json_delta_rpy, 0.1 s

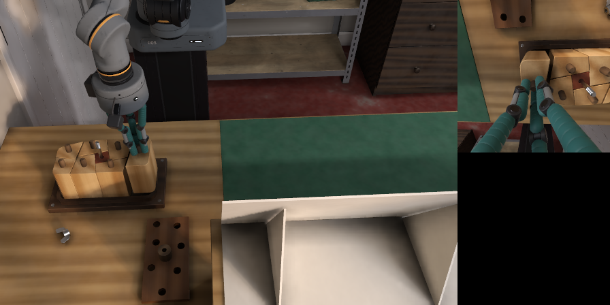R 619 -19 994, -1 6 -100, 66 -75 -5, 12. Base. Camera 1332 154 1718, -69 3 -73, 4 100 -1

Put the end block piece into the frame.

{"arm": {"position": {"x": -0.6, "y": -0.4, "z": 0.0}, "grip": 0.00}}
